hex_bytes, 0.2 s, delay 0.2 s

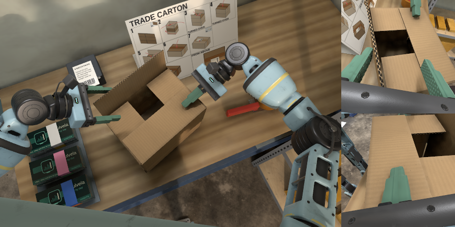R 43 745 307, -73 44 -53, -65 -20 73, 0. L -174 677 277, 77 58 27, 33 -1 -94, 80. Base. Camera 967, -1 94 34, 100 1 0

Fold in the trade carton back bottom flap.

800800800800800800FDB7AE8DD8B180080080045D800800800
